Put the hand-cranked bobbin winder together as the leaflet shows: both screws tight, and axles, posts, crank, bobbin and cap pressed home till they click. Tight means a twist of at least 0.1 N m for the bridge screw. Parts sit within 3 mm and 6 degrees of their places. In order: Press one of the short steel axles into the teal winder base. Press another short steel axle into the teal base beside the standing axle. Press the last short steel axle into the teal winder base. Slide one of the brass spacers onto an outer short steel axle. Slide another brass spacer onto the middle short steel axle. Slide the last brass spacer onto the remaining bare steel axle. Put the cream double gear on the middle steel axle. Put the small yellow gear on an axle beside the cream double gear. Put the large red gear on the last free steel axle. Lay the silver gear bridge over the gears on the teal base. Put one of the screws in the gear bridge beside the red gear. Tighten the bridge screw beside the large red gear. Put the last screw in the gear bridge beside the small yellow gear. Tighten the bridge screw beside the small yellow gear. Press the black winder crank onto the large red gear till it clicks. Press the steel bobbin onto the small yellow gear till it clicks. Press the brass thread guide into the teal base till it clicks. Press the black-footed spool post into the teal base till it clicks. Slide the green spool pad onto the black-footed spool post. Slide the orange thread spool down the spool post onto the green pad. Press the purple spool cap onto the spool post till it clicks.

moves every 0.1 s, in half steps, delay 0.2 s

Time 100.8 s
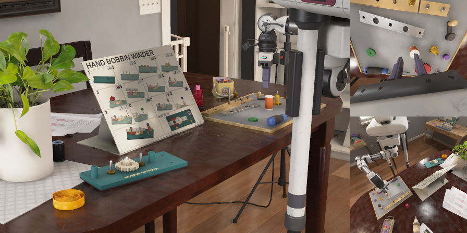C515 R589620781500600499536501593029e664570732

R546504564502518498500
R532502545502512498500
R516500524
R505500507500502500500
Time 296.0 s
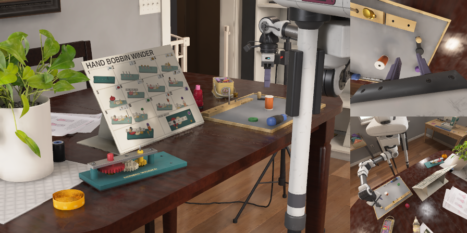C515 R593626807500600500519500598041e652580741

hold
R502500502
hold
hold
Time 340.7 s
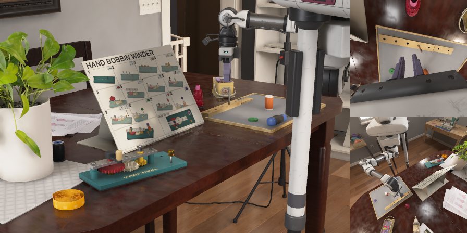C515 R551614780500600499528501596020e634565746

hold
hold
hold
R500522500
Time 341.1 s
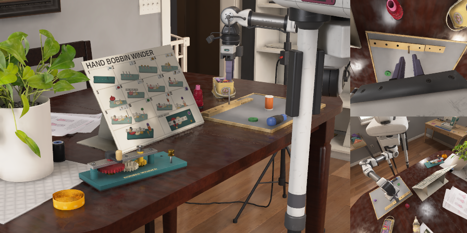C515 R553614785500600500532500595020e633565746

R500544502500502500500
R500552502
R498548500
R500548500
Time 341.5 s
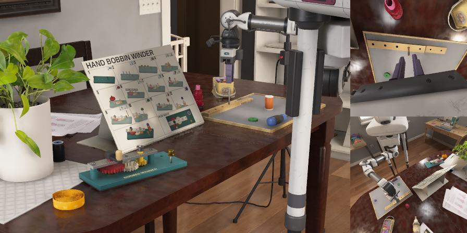C515 R553620785500600500533500594020e634568747

R500548498
R500544500
R500538500
R500524500
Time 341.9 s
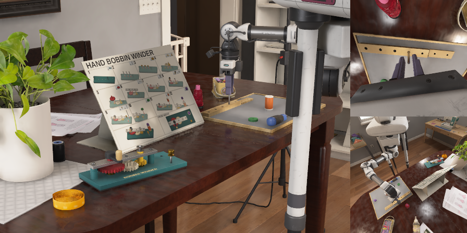C515 R553631785500600500533500594020e634573748

R500508500
hold
R500498500500500500480
hold
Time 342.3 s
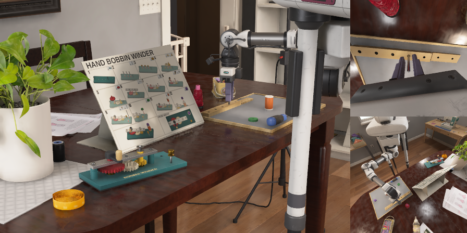C515 R552635785500600500533500594020e635575748

R500500500
hold
hold
hold
hold
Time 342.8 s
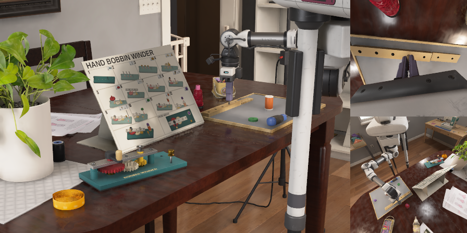C515 R552635785500600500533500594005e635575748

hold
R500474500
R497450493
R488438469
R475442442
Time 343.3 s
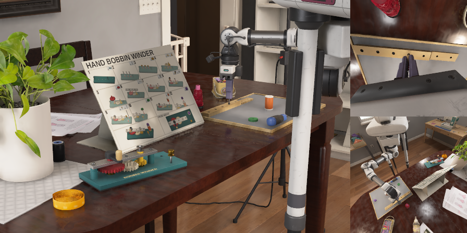C515 R552629785500600500533500594005e634572747

R465452422
R461464409
R460468404
R460468404500502500500
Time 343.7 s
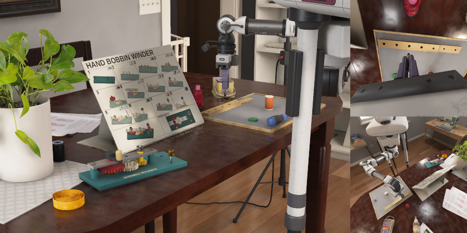C515 R546619769500600501533499594005e633565746

R458470404
R458470404
R458470404
R458472404e455478501
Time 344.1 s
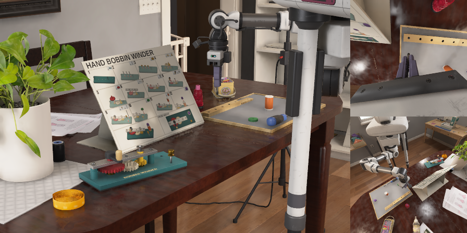C515 R537612748500600501534499594005e627559746

R458482402498502502500e449484502
R458492402
R456498402e434500505
R457500400500500500500e423516507
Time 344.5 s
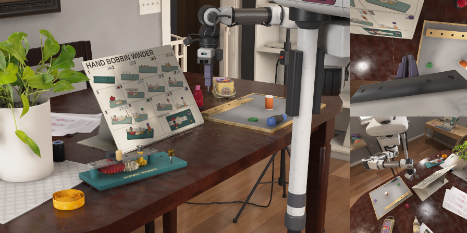C515 R528608727500600501535499594005e616554746

R457500400500502500500e420506500
R456500402
R456500402e413500489
R459500400e407516487
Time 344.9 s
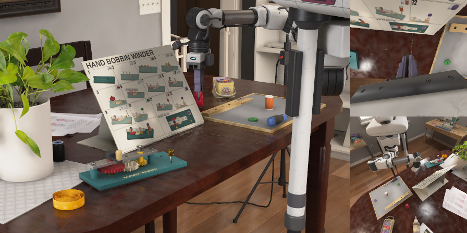C515 R518608706500600501536499593005e598554746

R457500400e406508479
R456500402500502502500
R457500400
R459500400e407504457
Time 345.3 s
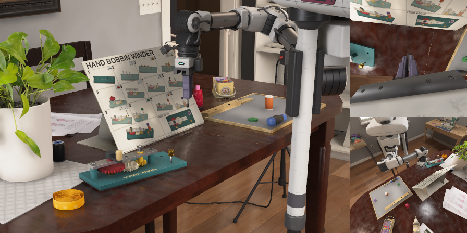C515 R509608684499600501536499593005e578555741

R456502402e403524456
R458510402e408520449
R461528409500502500500
R464548415
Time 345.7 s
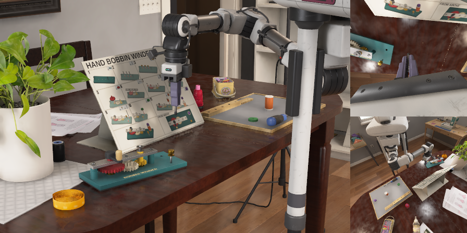C515 R499609663499600502537499593005e558557730

R466560426
R472564437500500502500
R484558460
R493548482
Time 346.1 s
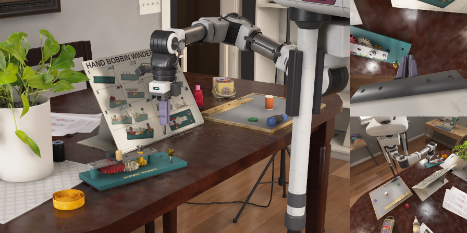C515 R492621646499600502538498593005e544561719

R499528496
hold
hold
hold
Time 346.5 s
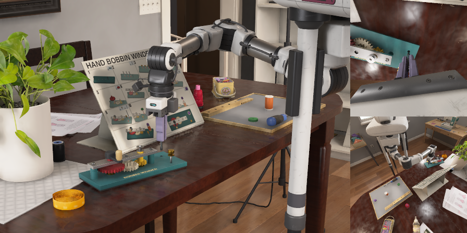C515 R491627644499600502538499593005e542564718

R500502502
R500508502
R500510500
R500512500
R500512500
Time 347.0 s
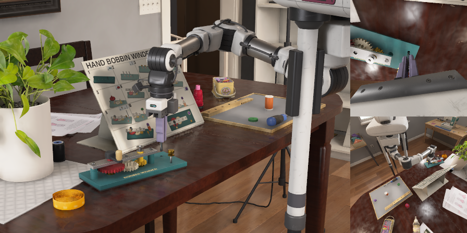C515 R491629644499600502537499593005e542564718

R500512500
R500512500
R500510500
R500510500
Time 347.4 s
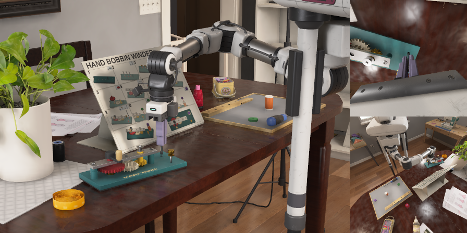C515 R491631644499600502537499593005e541565718

R500512500
R500510500
hold
hold
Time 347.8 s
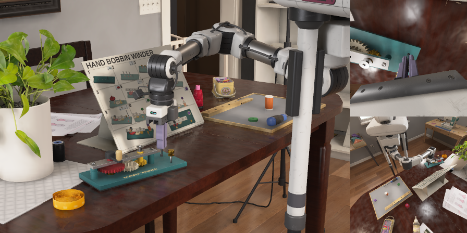C515 R491634644499600502537499593005e541566718

R500508500
R498516502
R498518500
R498520500
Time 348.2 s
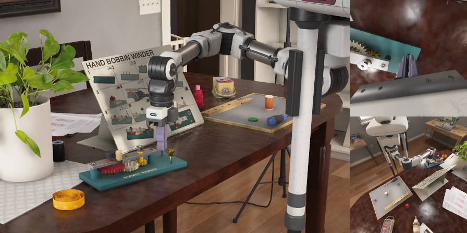C515 R491635644499600502537499593005e541567718

hold
R500518500
hold
hold
R500508500
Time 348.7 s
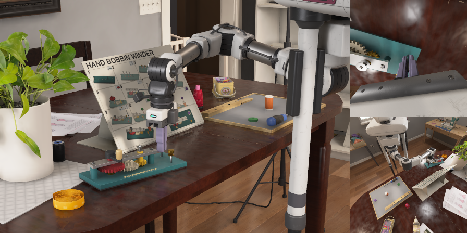C515 R491635644498600502538499593005e541567718

R500502500500500498511
R500500500
hold
hold
hold
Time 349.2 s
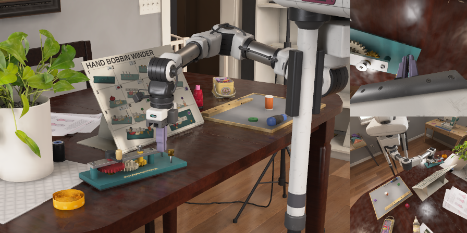C515 R491635644499600502538499593009e541567718

hold
hold
hold
R500474500
R500444500500500500532
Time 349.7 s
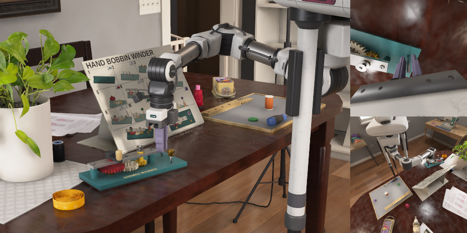C515 R491635644499600502538499593016e541567718

R507422507
R516416520
R539436549e551476543
R559466573500502500500
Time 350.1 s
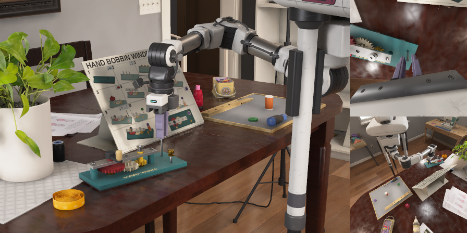C515 R493620646499600502538499593031e545560719

R568488587
R570496587
R571500586
R570502587
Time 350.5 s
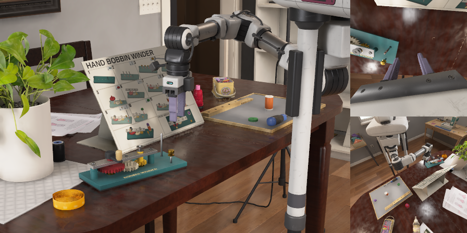C515 R506615663498600502538499592048e562558734

R570502587498502498500
R570502587e611522547
R570502587e615528539
R570502587e616528529
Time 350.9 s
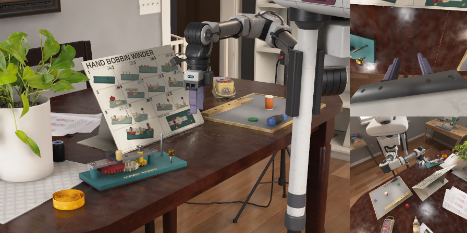C515 R522616682499600501539500592048e585561745

R570502587
R571500586
R570500587500502498500
R570502587
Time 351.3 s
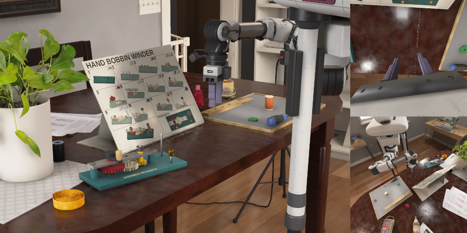C515 R537616700499600500539500592048e612567750

R568504587
R569508585e610506471
R567522583e605500464
R565534580500502498500e590524467
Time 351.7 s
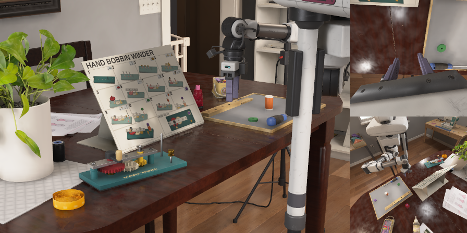C515 R552617719499600500540500592048e637572747

R560540575e580536469
R555540570e565536470
R546532556
R533522539
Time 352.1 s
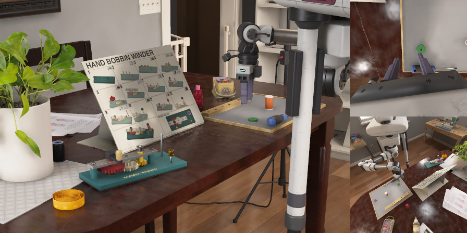C515 R565625735500600500541500591048e654578740

R516512522
R505504507
hold
hold
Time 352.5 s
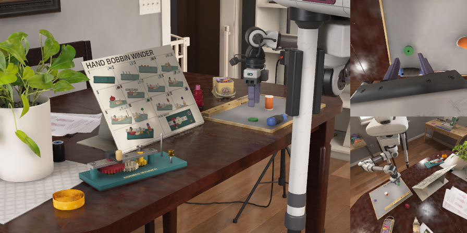C515 R570628741500600500541500591048e659581737

R498518500
R498538500
R498550498
R500550498
R500544500
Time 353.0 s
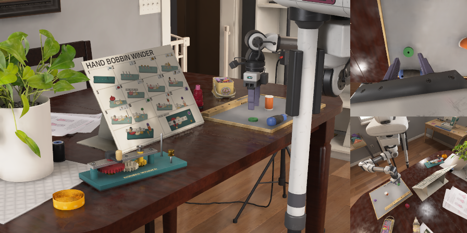C515 R569633741500600500541500591048e659584737

R500534502
R500520500
hold
hold
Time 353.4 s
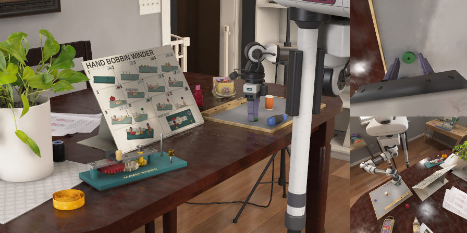C515 R570642741500600500541500591048e659588737

R500498500500500500460
R500500500500500500460
R500500500500500500460
hold
hold
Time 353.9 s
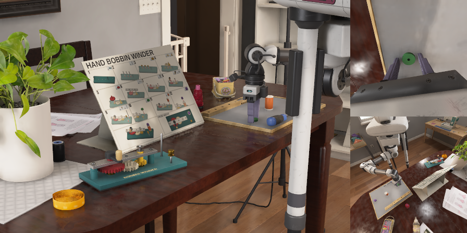C515 R570642741500600500541500591048e659588737

R500500500500500500464
hold
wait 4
R498474500
R493450495
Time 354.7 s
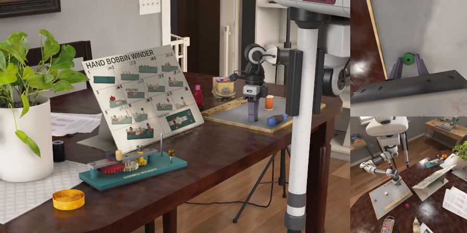C515 R570642741500600500541500591033e659588737

R479436473
R464432454500502500500
R453434440
R446440432
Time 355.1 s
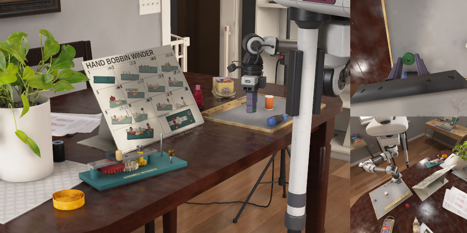C515 R565629735500600500541500591033e655580740

R443444429e425458530
R441450427500502502500e417462526
R438468422
R435488418
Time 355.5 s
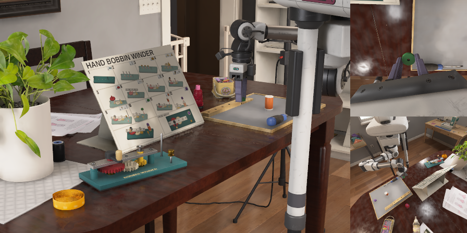C515 R553617720500600501542499591033e639571746

R433498417
R433500415
R433500415500502500500
R433500417
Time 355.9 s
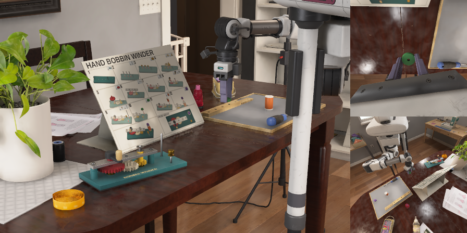C515 R539615702500600501542499591033e616563749

R433500417500502502500
R433500417e388484478
R433500415e388488469
R433500415e389492462
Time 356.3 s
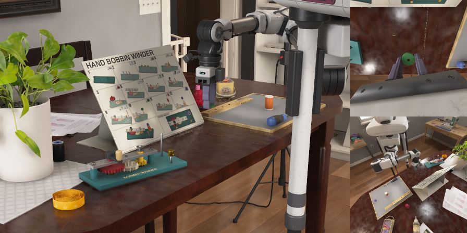C515 R524615685500600502544499590033e590557745

R433500417500502502500e387518461
R433500417e393522456
R433502417e401508445
R435502418500502500500e411496437
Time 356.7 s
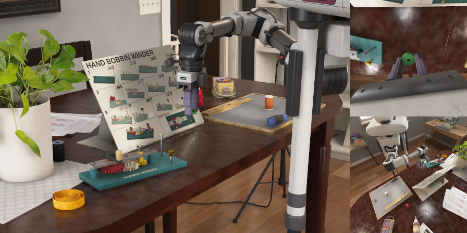C515 R510615666499600501545499590033e566558736

R438504420e419498435
R443510427e429504437
R454510444500500502500
R467508459
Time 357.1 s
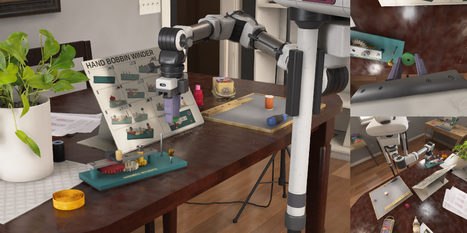C515 R496616649500600502545498589033e548558722

R482504478
R493500493500500502500
hold
hold
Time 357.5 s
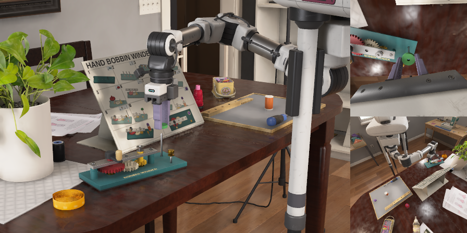C515 R492618644499600502546499589033e543559717

R500502502
R500506502
R500510502
R500510502
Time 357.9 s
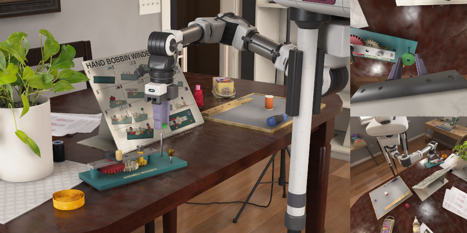C515 R492618644499600502545499589033e543559717

R500510500
R502512500
R500512500
R500512502
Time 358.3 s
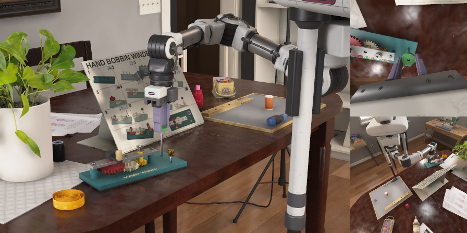C515 R492620644499600502545499589033e543560717

R500510500
R500510500
R500512500
R500510500
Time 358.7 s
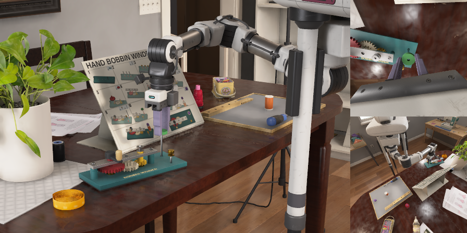C515 R492623644499600502546499589033e543561718

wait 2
R500500500
hold
R500510500
R500530500
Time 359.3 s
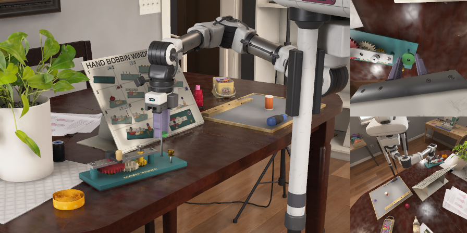C515 R492624644499600502545499589033e542561718

R500546500
R498552502
R498550502
R500544502
